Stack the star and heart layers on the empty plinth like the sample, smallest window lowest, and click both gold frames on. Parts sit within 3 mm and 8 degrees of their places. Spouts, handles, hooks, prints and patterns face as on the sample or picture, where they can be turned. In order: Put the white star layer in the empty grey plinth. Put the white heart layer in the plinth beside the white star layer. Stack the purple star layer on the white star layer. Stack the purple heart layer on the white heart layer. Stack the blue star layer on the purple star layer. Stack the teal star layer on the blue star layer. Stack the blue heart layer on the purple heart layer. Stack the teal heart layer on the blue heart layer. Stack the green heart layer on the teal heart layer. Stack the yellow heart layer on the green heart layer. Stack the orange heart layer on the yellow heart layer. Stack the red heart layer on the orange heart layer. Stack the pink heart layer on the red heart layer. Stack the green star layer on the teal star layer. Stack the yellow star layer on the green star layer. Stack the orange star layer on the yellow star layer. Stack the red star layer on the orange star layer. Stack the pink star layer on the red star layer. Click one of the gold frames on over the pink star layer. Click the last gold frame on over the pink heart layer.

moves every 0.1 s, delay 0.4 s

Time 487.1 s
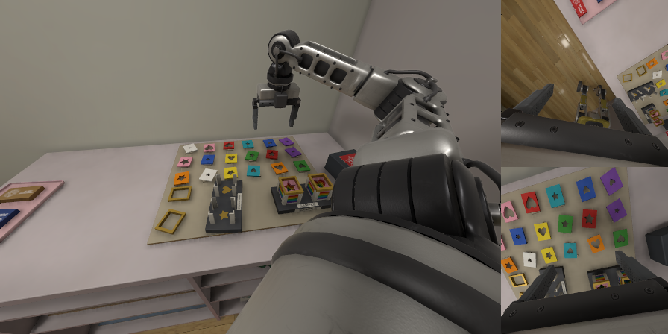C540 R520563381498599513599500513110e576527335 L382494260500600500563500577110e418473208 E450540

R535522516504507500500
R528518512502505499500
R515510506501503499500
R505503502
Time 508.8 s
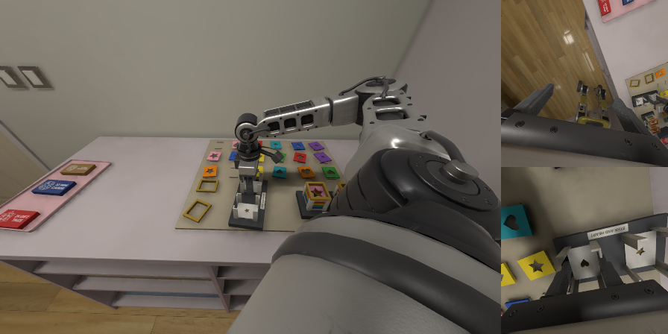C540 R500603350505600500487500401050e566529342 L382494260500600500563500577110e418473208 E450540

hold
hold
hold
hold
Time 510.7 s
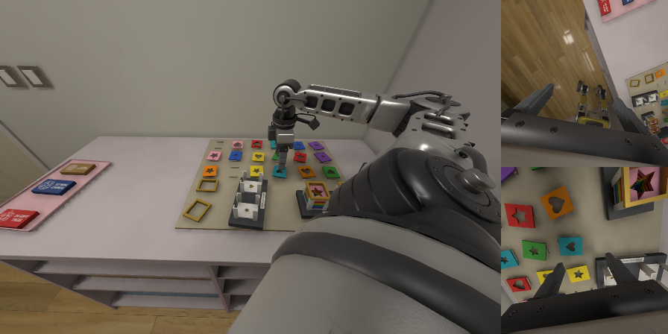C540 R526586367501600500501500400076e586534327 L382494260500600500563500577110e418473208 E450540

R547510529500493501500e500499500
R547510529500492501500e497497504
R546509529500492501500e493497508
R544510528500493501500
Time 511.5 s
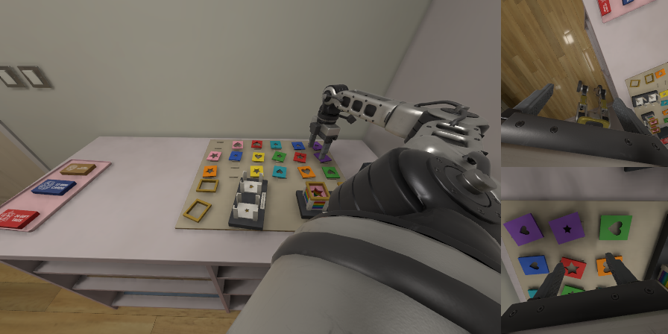C540 R566595392496600498523499403076e589537324 L382494260500600500563500577110e418473208 E450540

R499501501
hold
hold
hold
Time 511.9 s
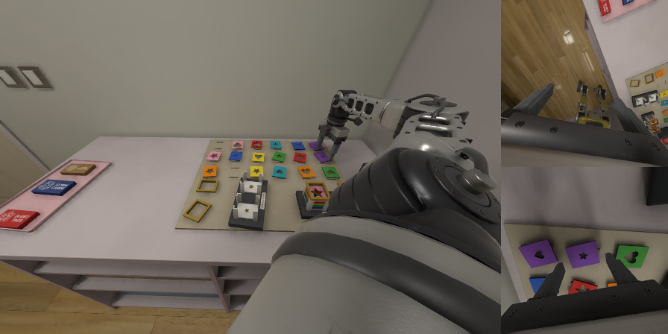C540 R577601398495600498528500404076e585535328 L382494260500600500563500577110e418473207 E450540

R500505500
R500511501
R500514501
R500513501
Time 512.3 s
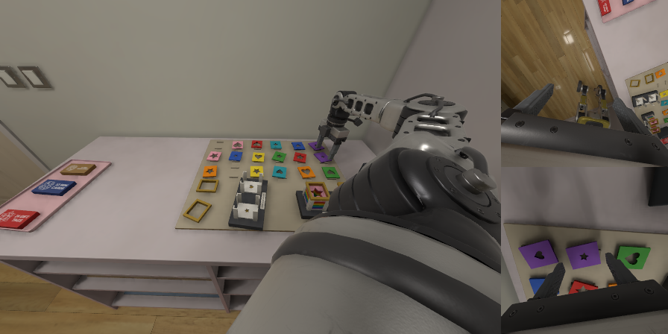C540 R576601398495600498528500404076e585535328 L382494260500600500563500577110e418473208 E450540

R500508501501499500500
hold
R500500500500500500500
R500499500500500500483
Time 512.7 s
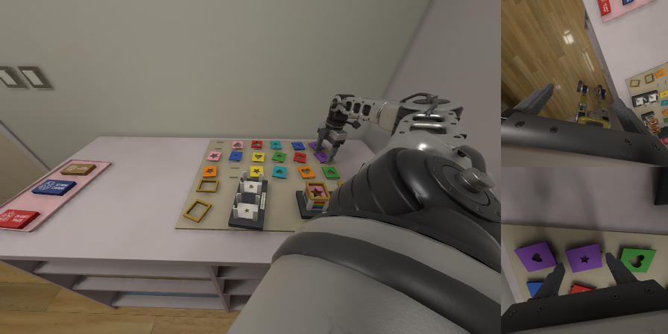C540 R576605399495600498528500404076e584534329 L382494260500600500563500577110e418473208 E450540

hold
hold
hold
hold
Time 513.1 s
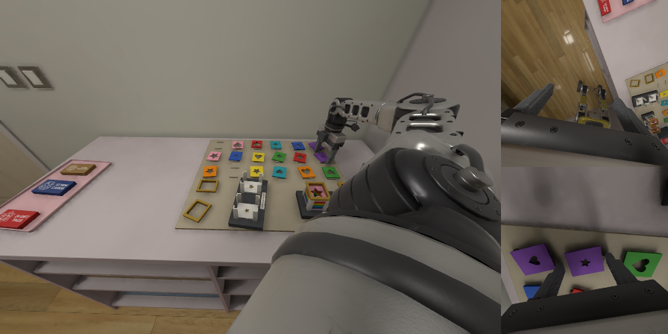C540 R576607399495600499529501404076e584534330 L382494260500600500563500577110e418473208 E450540

R499500500500500500497
hold
R500500500
hold
R499498499500501500500
R494489495500505500500
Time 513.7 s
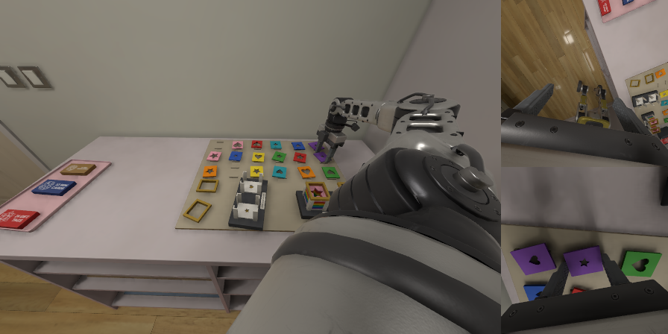C540 R576607399495600499529501404061e584534330 L382494260500600500563500577110e418473208 E450540

R488480489500510500500
R477479479500517500500
R468483471500524500500
R463486466499528500500e516508479
R461488465499529500500e512509482
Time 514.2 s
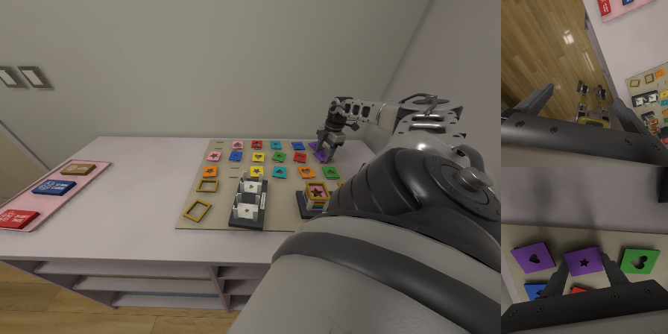C540 R575605398495600499526501403061e585535328 L382494260500600500563500577110e418473207 E450540

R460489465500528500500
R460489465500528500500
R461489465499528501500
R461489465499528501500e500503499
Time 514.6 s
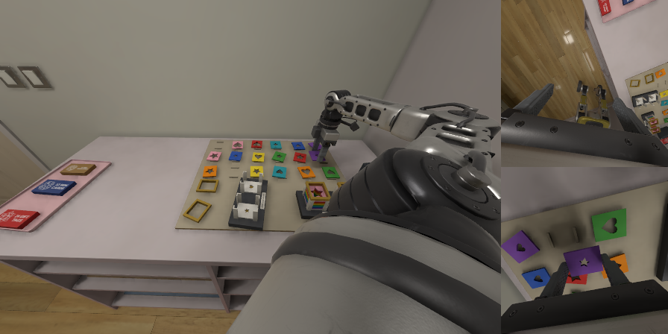C540 R563597387495600501495501400061e593537320 L382494260500600500563500577110e418473208 E450540

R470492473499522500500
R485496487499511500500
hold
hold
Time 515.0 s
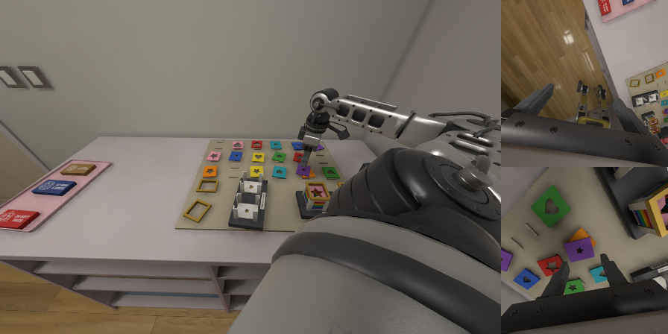C540 R547592372496600503455501410058e596539315 L382494260500600500563500577110e418473208 E450540

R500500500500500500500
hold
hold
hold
